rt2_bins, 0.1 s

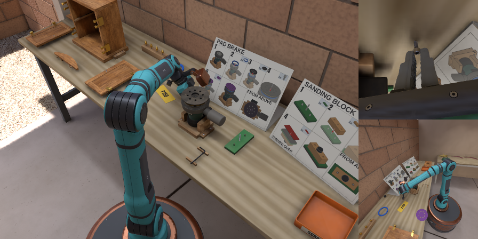R 635 121 32, 22 -52 -82, 93 38 0, 9. Base. Camera -327 -559 1084, 54 45 -71, 60 -80 -5

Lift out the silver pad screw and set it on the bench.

0 128 127 127 128 128 128 255 128 128 128
